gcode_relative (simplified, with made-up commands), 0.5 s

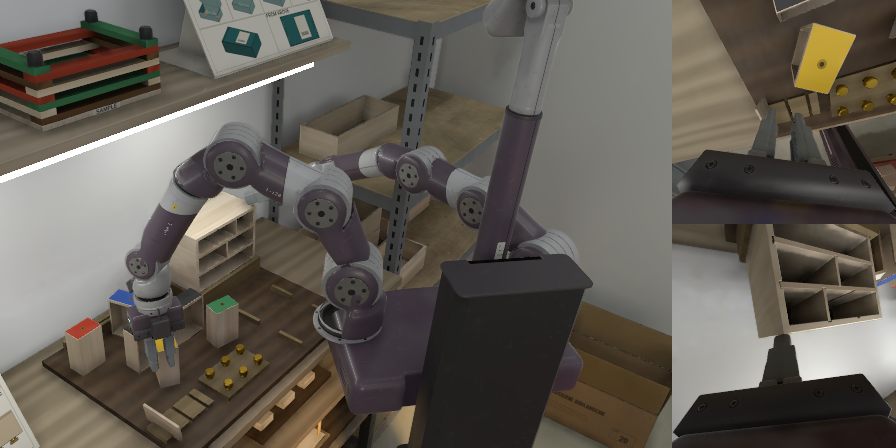R 585 311 235, 24 87 -43, -96 27 0, 0. L 136 533 131, -13 -5 -99, 26 -97 2, 22. Base. Camera -866 490 1042, 83 -23 -51, -22 -97 8

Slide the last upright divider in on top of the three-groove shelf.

T1 G91 G1 X0.0 Y0.0 Z0.0 A0.0 B0.0 C0.0 S0.4
T2 G91 G1 X-37.7 Y25.3 Z-26.4 A-0.1 B1.3 C19.6 S22.1
